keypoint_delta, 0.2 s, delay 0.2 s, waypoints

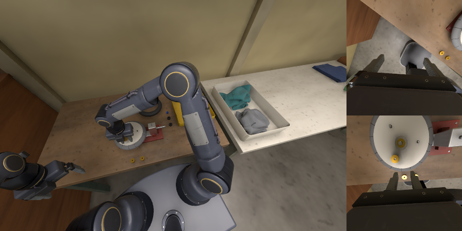R -248 577 261, 0 100 -1, 97 0 24, 33. L -418 517 58, 0 100 0, 73 0 68, 110. Base. Camera 1508, 0 80 59, 100 0 0

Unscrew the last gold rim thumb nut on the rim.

R468501527506501538496501462 L500500500 B500500500
